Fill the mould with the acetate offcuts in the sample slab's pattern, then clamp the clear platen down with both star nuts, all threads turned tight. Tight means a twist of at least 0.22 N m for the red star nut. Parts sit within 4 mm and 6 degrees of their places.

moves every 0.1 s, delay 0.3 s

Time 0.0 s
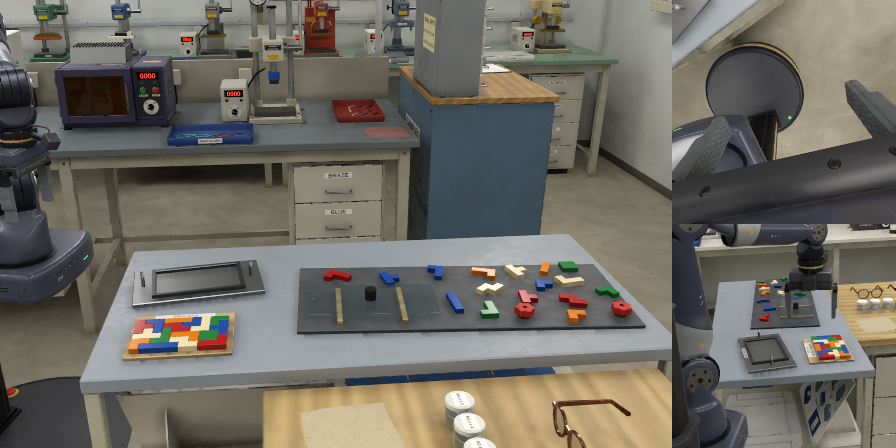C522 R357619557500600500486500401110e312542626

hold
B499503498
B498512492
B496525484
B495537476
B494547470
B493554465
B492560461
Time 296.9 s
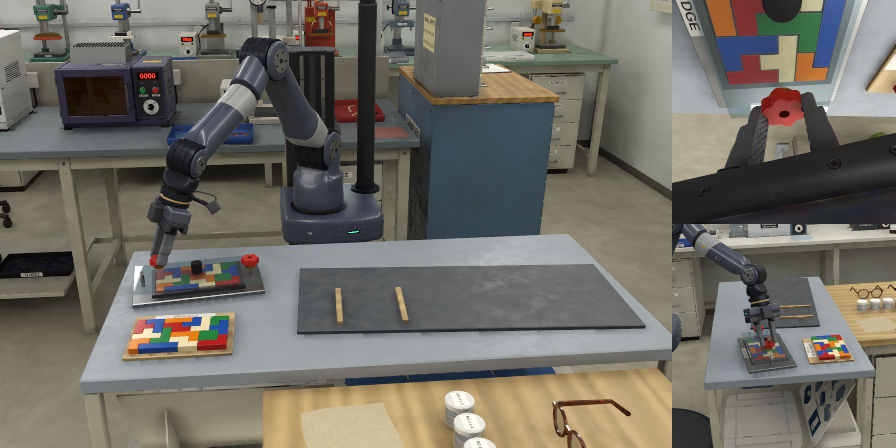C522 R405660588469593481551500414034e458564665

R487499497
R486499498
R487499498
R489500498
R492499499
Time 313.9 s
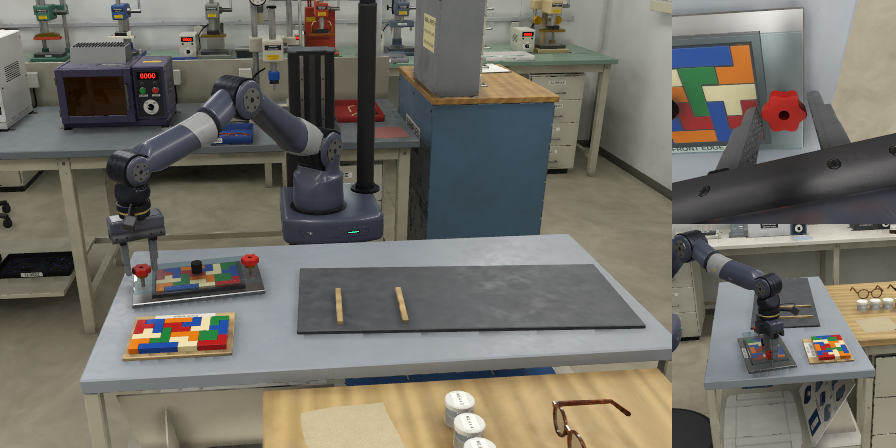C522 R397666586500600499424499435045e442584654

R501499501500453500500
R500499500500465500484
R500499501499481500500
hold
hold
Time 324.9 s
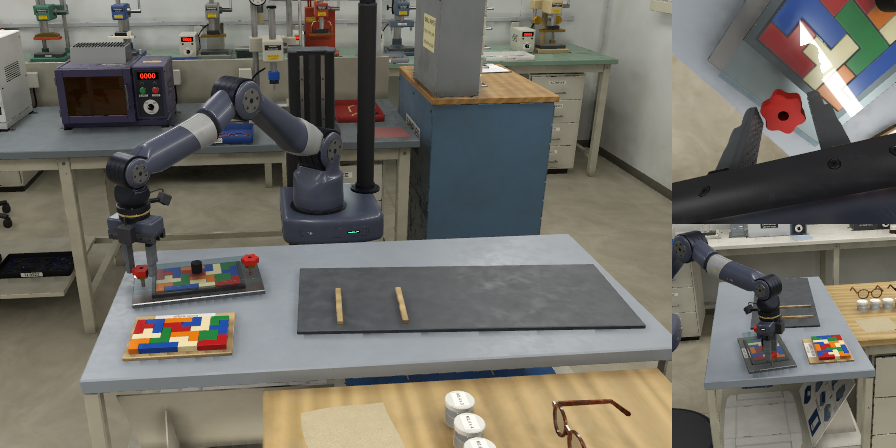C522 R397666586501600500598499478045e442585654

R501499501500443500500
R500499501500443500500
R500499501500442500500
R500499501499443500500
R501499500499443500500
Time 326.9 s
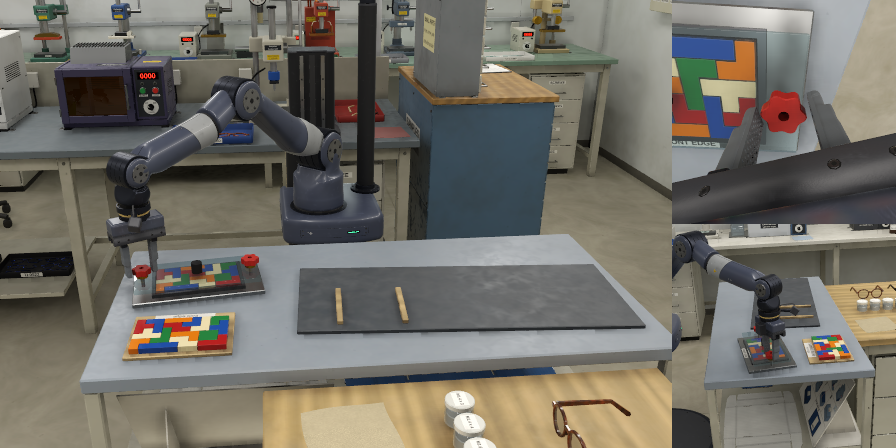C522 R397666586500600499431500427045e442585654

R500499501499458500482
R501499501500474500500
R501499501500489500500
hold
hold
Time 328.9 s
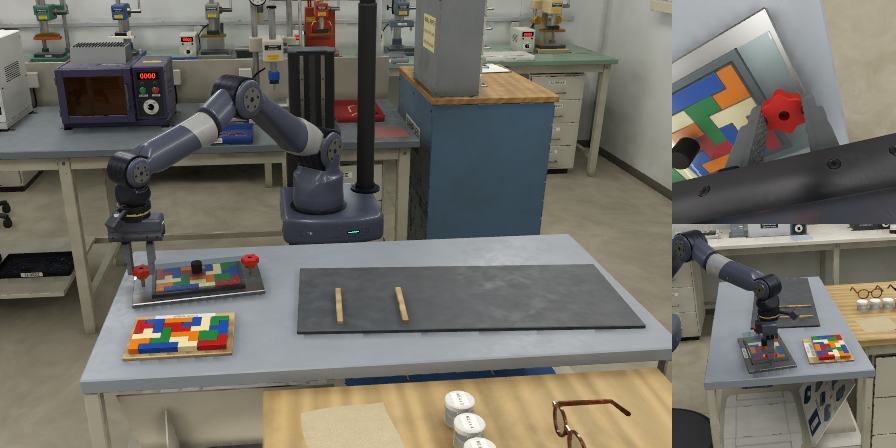C522 R396667586499600499401500510034e442584654

R501500501500510499500
hold
hold
R501500501500512499500
R501500501500525499500
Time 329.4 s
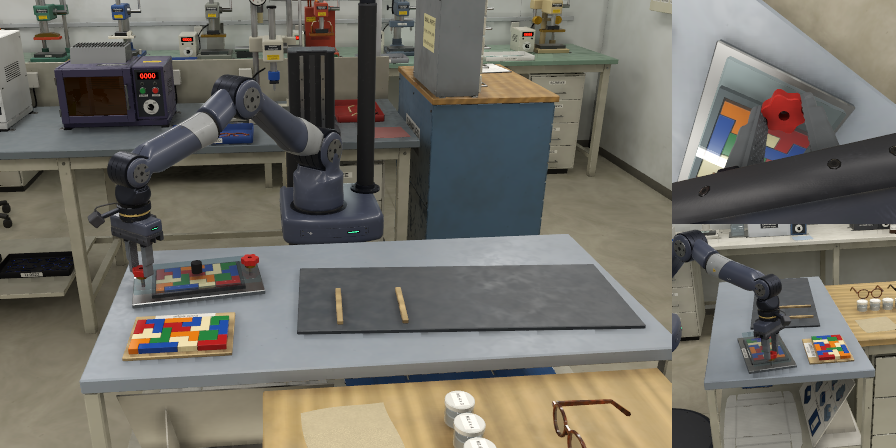C522 R396667586499600499416500554034e442584654

R501500501500535499500
R501500501500542499500
R501500501500546499500
R501500501500547499500
R501500501500547499500
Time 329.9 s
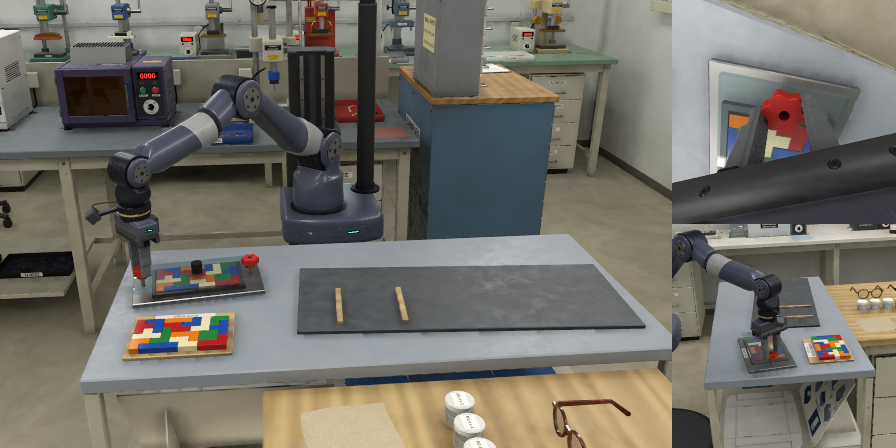C522 R396667586499600500445500583034e442585654

R501500501500546499500
R501500501499546499500
R501500501499547499500
R501500500499547499500
R501500500499547499500
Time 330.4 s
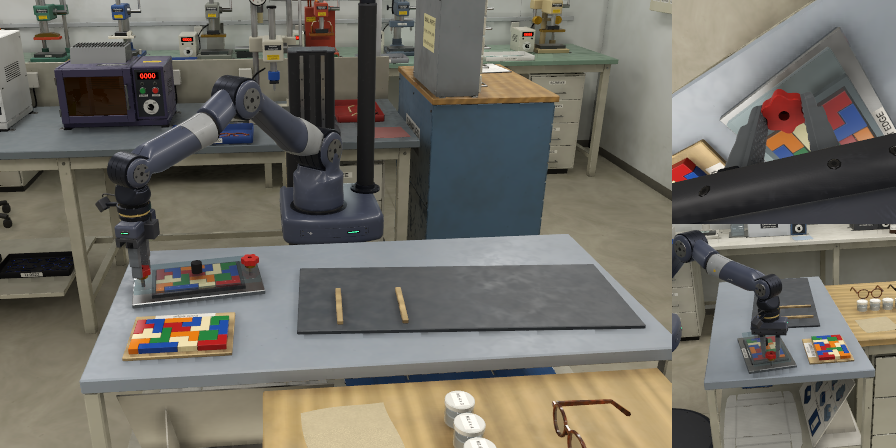C522 R396667587499600500529500596034e442585654

R501500500499547499500
R501500500499545499500
R501500500499539499500
R501500500499531500500
R501500500499518500500
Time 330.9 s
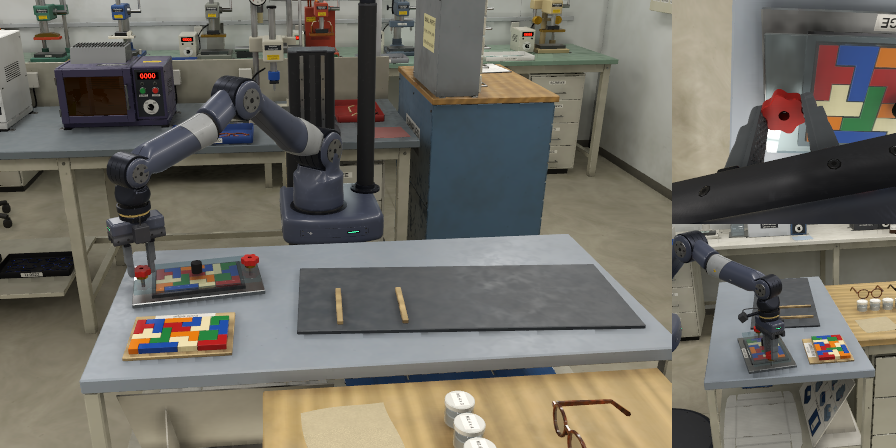C522 R396667587500600500592500539034e442585654

hold
hold
R501500500499500500511
hold
hold
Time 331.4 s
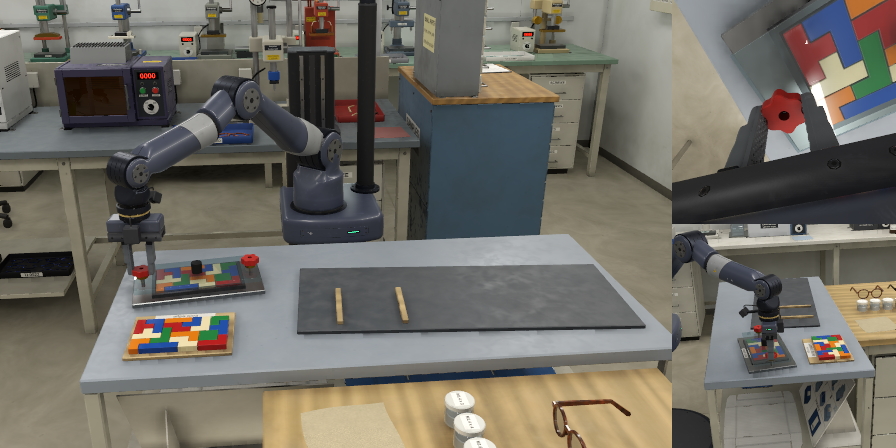C522 R397667587500600500600500503034e442585654

R500498501
R500498501500498500500
R500499501500486500500
R500499501500473500500
R500499501500460500500
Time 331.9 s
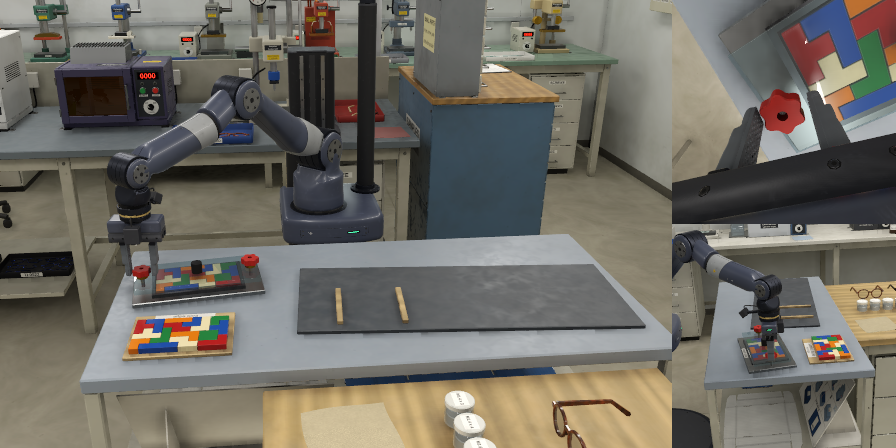C522 R397667586500600499600500503045e442585654

R500499501500451500500
R501499501500447500500
R501499501499447500500
R500499500499446500500
R500499501500447500500
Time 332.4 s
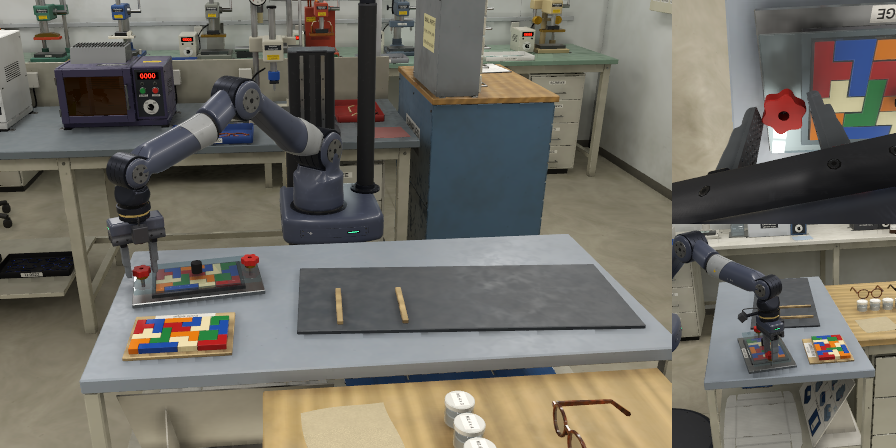C522 R397667587500600500577500564045e442585654

R501499501500447500500
R501499501499448500500
R500499501499456500500
R500499501500465500482
R500499500500481500500
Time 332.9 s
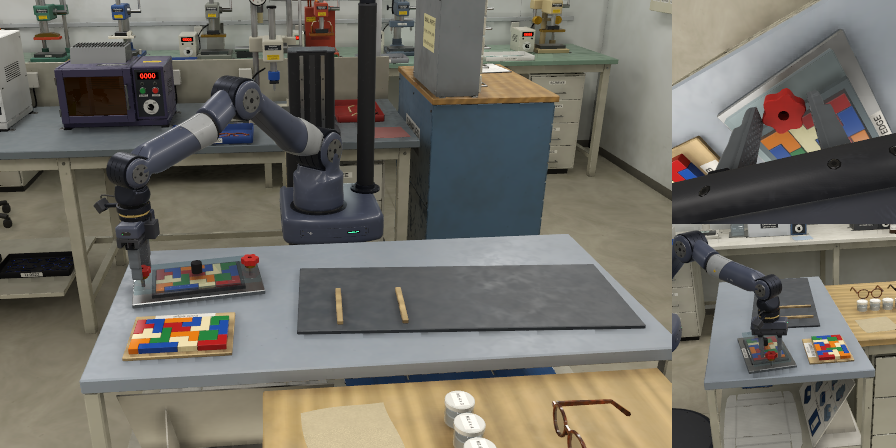C522 R397667587500600500496500600045e442585654

R501499500500494500500
R501499501500499500500
hold
hold
R501499501500512500492
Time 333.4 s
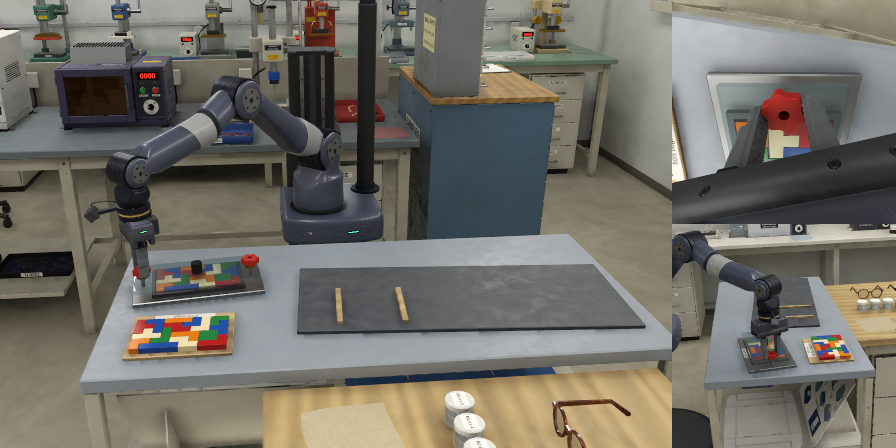C522 R397667586500600500447501585034e442585654

R501500501500524500500
R501500501500529500500
R501500501500527500500
R501500501500517500500
hold
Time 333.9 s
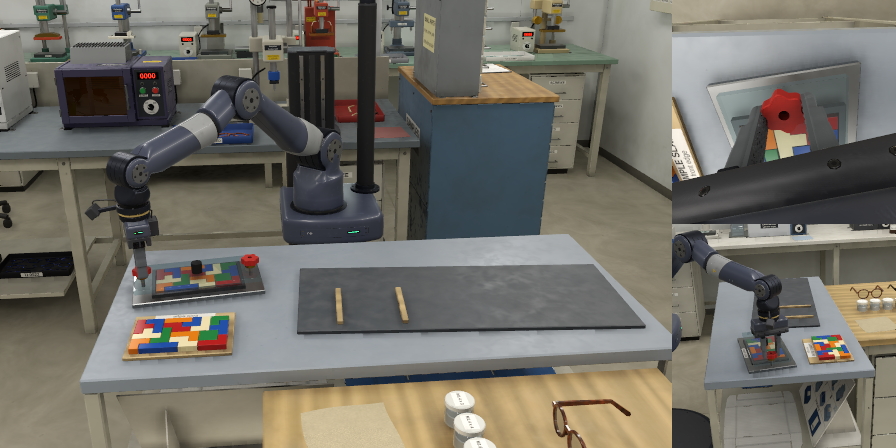C522 R397667586500600499473501596034e442585654

hold
R501500501500501500512
hold
hold
hold
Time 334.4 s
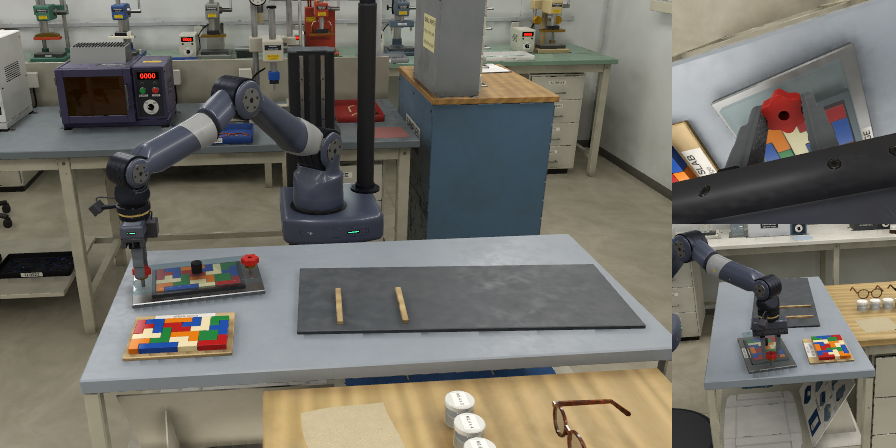C522 R397667586500600499487501599034e442585654

R500498500
R500495500
R501492501
R502488502500498500500
R505485502500494500500
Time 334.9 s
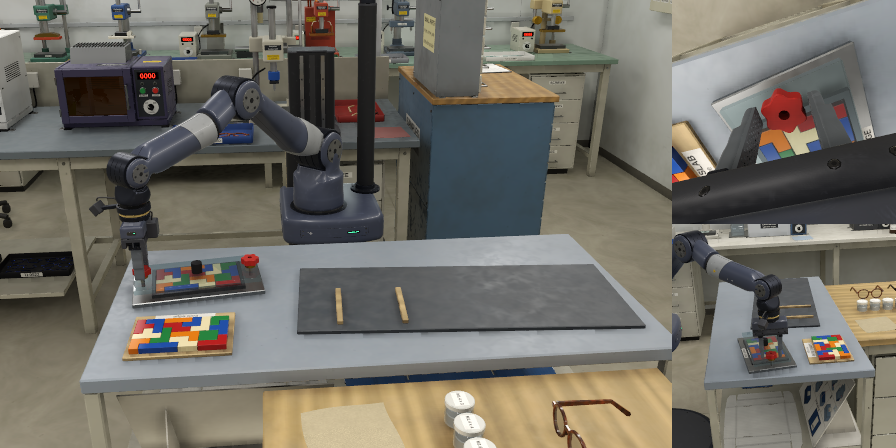C522 R397666586500600500488500599046e442585654

R514485504500485500500
R524487506500476500500
R534491508500466500500
R541496510500458500500
R545498511500453500500
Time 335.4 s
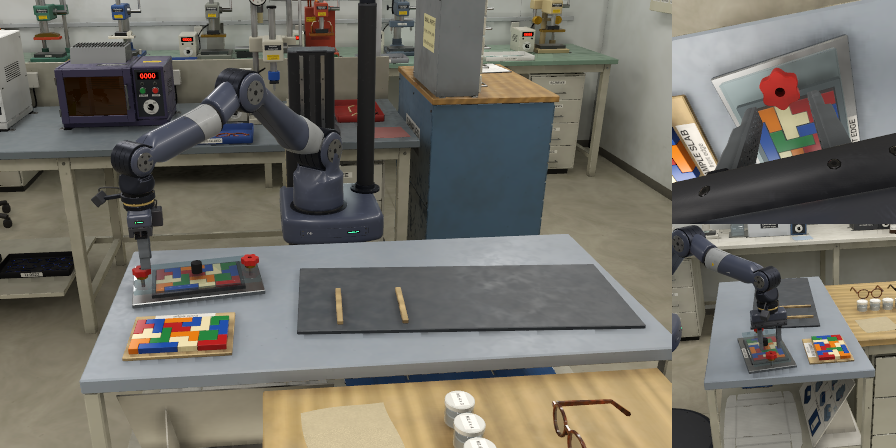C522 R402660588500600500467500594046e446578657

R546499511499452500500
R546499512500451500500
R546499512500452500500
R546499511500451500500
R545499511500452499500
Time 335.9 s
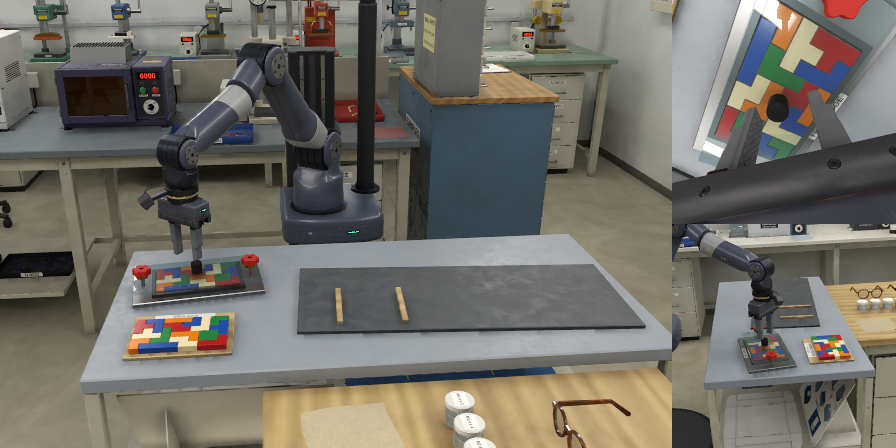C522 R426659594500600500407500536046e459565663

R542500510500455499500
R537501509500461500500
R527502507500471500500
R517503505500481500500
R508503502500491499500
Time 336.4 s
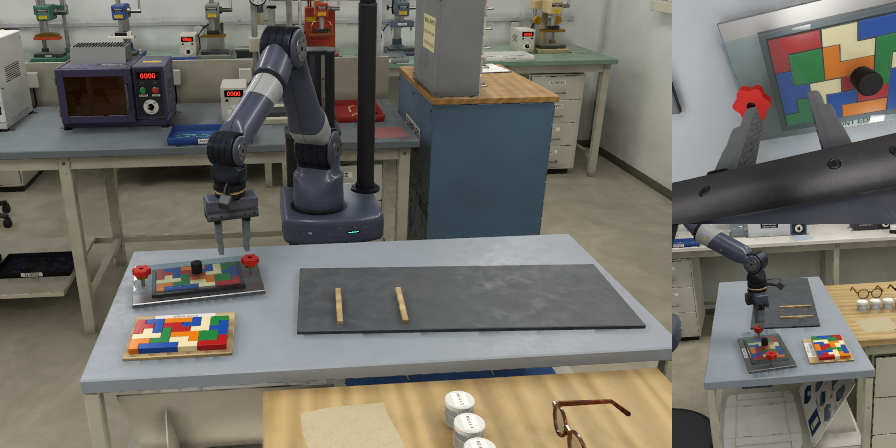C522 R449659600500600499411500453046e471557669

R503502501
R500501500500500500500
hold
hold
hold
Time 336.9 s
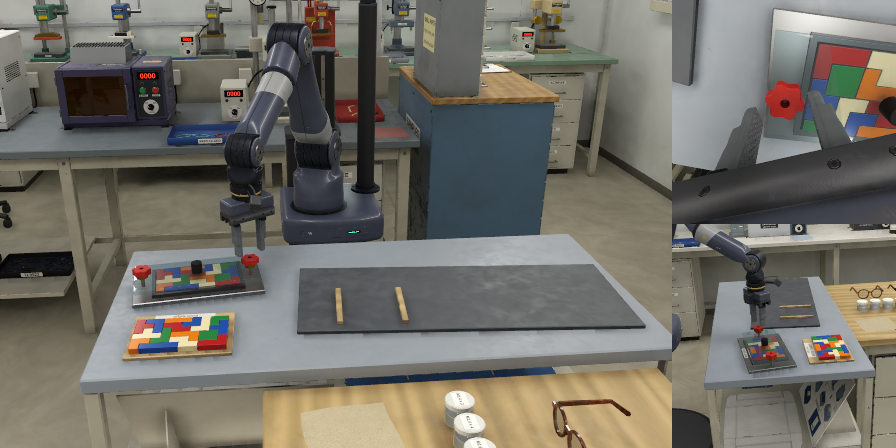C522 R454661601500600500421500438046e473556670

R500503501
R499506502
R499508502
R500509501
R500508501
R500506501
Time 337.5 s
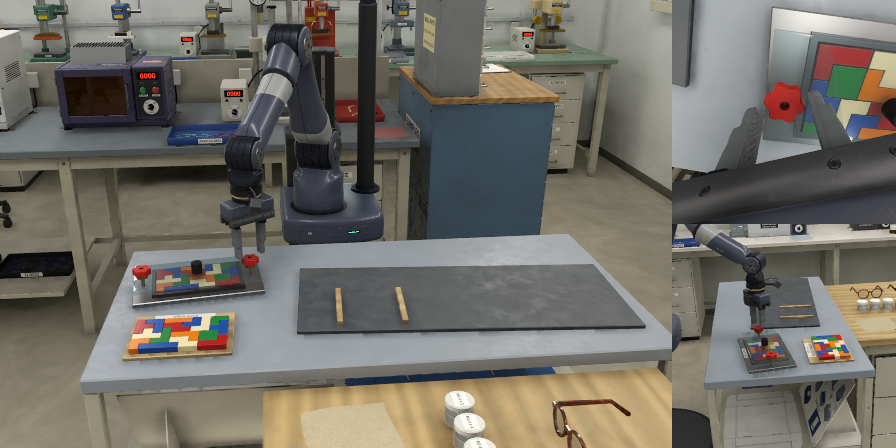C522 R454663601500600500421500439046e472557669

R500504501
hold
hold
R500499500500499500481
hold
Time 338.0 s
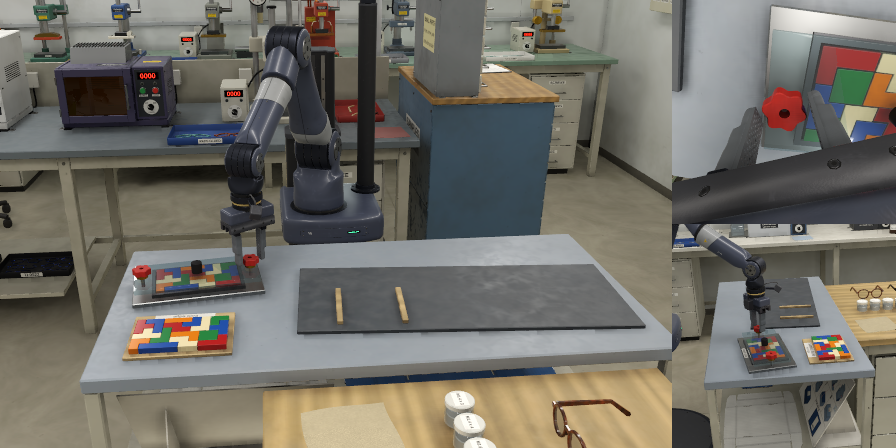C522 R454666602500600500421500439046e472558668

R500500501500500500500
hold
hold
hold
R500500501500500500492
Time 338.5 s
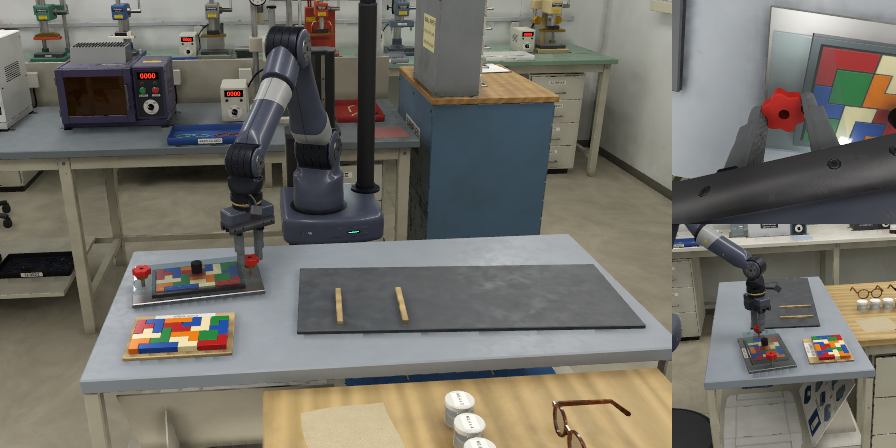C522 R454666601500600500422500438034e472558667

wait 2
R500500501500512500500
R500500501500525500500
R500500501500535500500
R500500501500543500500
R500500501500546500500
R500500501500546500500
R500500501500547500500
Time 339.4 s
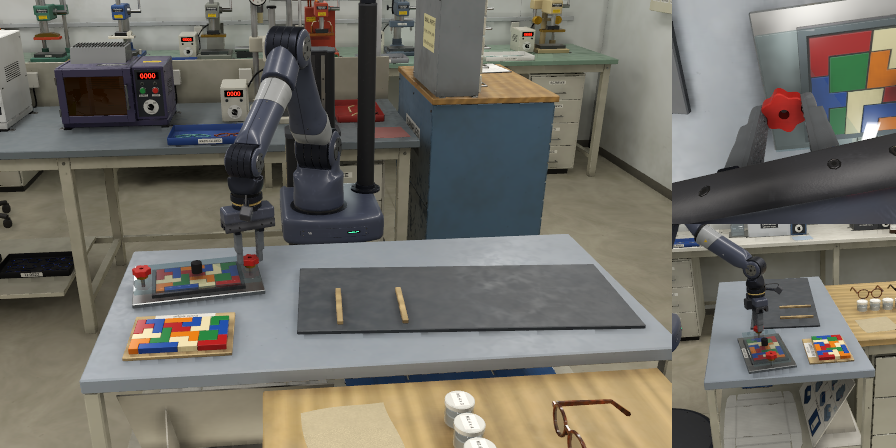C522 R454666601500600500403500474034e472558667

R500500501500545500500
R500500501500535500500
R500500501500523500500
R500500501500517500500
R500500501500516500500
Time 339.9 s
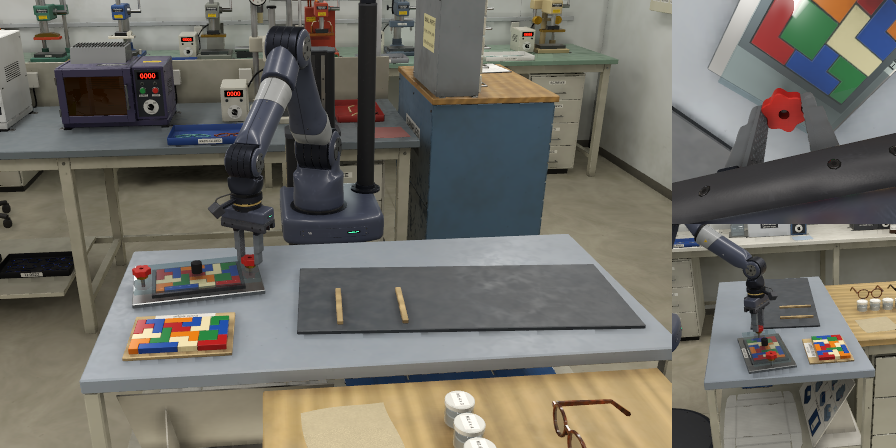C522 R454666601500600500416500554034e472558667

R500500501500516500500
R500500501500516500500
R500499501500496500500
hold
hold
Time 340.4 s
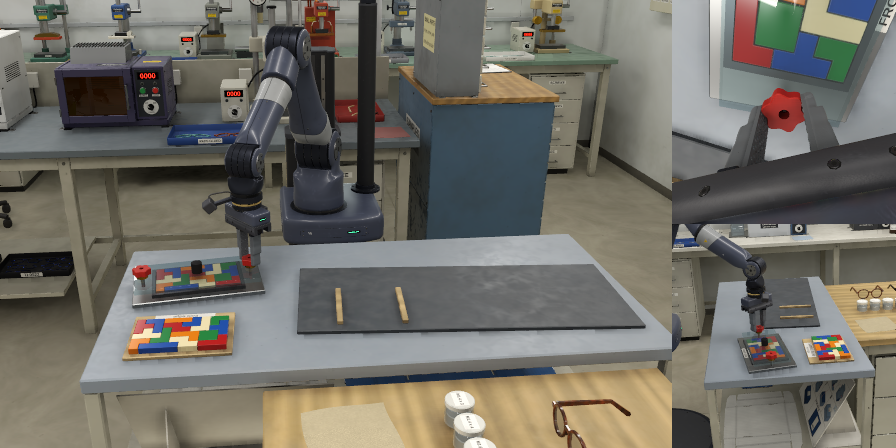C522 R454666601500600500436500577034e472558667

hold
hold
R500499501500506500500
R500499501500511500500
R500499501500510500500
hold
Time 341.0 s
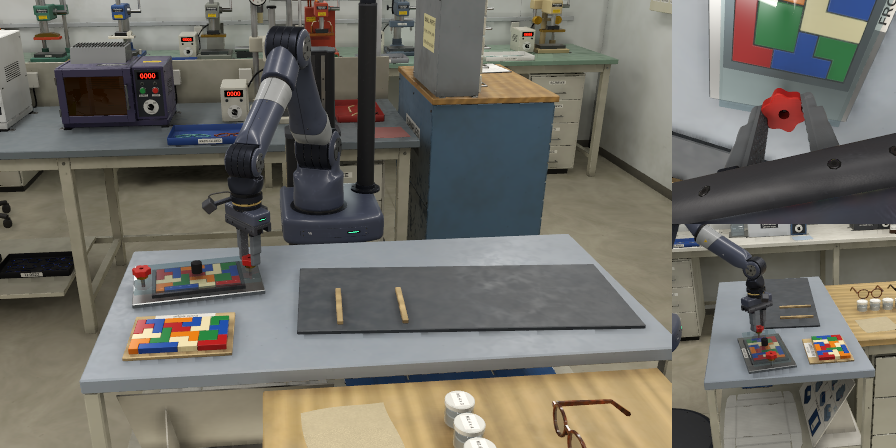C522 R454666601500600500432500574034e472558667

R500499501500498500500
hold
hold
hold
hold
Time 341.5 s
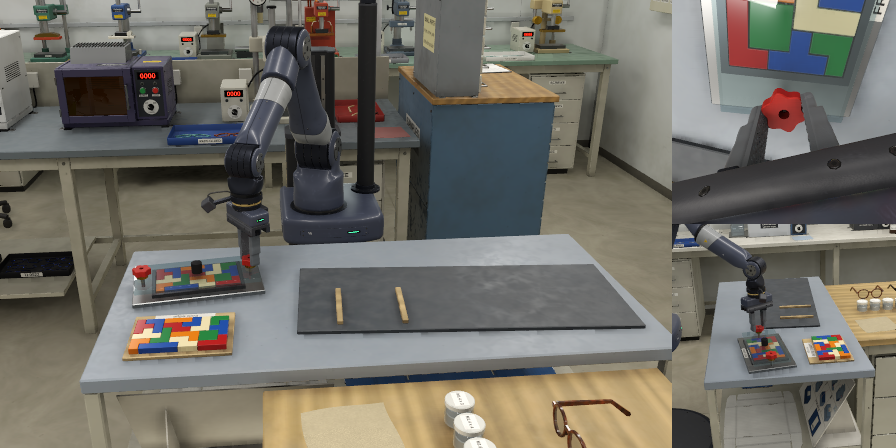C522 R454666601500600500438500579034e472558667

R500499501500506500500
R500499501500512500500
R500499501500510500500
R500499501500499500500
hold
hold
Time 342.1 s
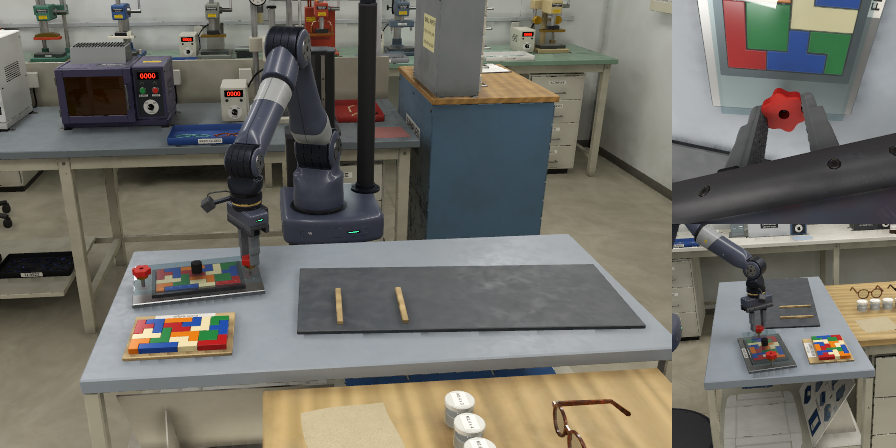C522 R454666601500600500445500584034e472558667

hold
hold
R500499501500505500500
R500499501500511500500
R500499501500511500500
R500499501500498500500
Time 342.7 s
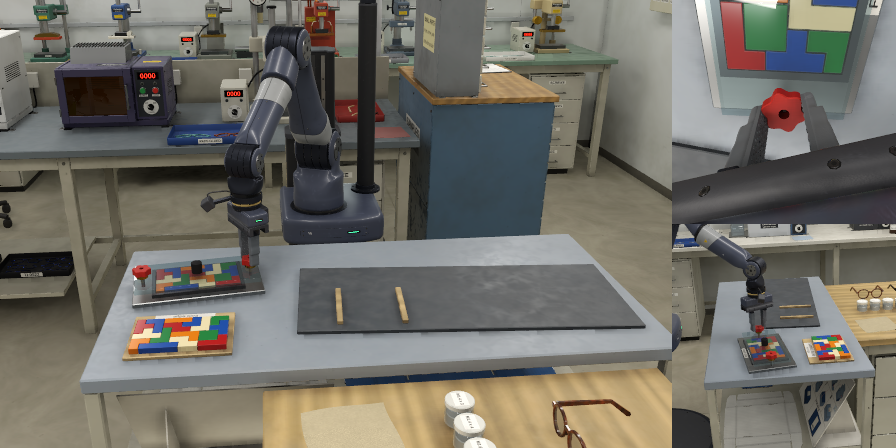C522 R454666601500600500445500584034e472558667

hold
hold
hold
hold
R500499501500505500500
